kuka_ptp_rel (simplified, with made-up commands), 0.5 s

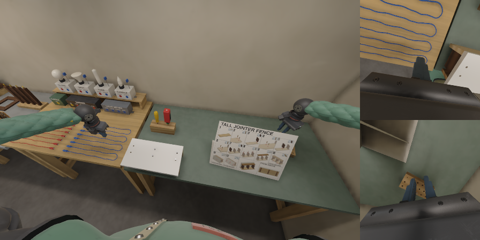R joints 82 71 -109 91 86 -62 -91, 718 -610 178, 2 0 -100, 92 40 2, 21. L joints 53 79 -79 114 -110 66 32, 606 505 184, 9 -1 -100, -11 -99 0, 0. Torso joints 904. Base. Camera 141 5 862, 67 4 -74, 7 -100 0

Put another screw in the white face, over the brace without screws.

R: PTP_REL {A1 -6.13, A2 -0.33, A3 -0.04, A4 -14.18, A5 7.06, A6 5.26, A7 -15.04}
L: PTP_REL {A1 0.08, A2 0.04, A3 0.06, A4 0.06, A5 0.10, A6 0.12, A7 -0.03}
SET_torso({t1 -1.5})
